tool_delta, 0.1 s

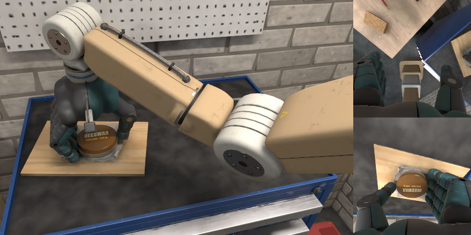R -164 447 510, -3 98 18, -97 2 -25, 86, tips 0 -59 180, 43 53 184, 14 53 184, -14 53 184, -43 53 184. L -354 321 232, 0 100 0, 50 0 87, 156, tips 0 97 180, 43 -93 183, 14 -93 183, -14 -93 183, -43 -93 183. Camera 1456, 2 61 79, 100 -4 0

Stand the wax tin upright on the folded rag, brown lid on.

R500499500500500500486t500502500i500500500m500500500r500500500l500500500 L500500500
